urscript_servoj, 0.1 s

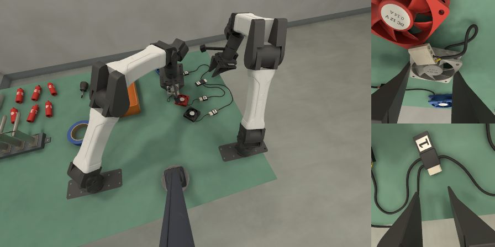R joints -9 37 75 75 76 76, 461 -282 56, -7 26 -96, 100 8 -5, 39. L joints 47 52 52 58 105 37, 428 -72 25, 39 -5 -92, 14 99 1, 59. Camera -97 -15 627, 46 -11 -88, -23 -97 0
servoj([-0.1648, 0.6459, 1.3011, 1.3059, 1.3196, 1.3226]) # right
rq_move(121) # right
servoj([0.8262, 0.9008, 0.9105, 1.0101, 1.8286, 0.6411]) # left
rq_move(55) # left

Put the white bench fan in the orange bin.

rq_move(72) # right
servoj([0.8261, 0.9008, 0.9107, 1.0093, 1.8286, 0.6397]) # left
rq_move(64) # left
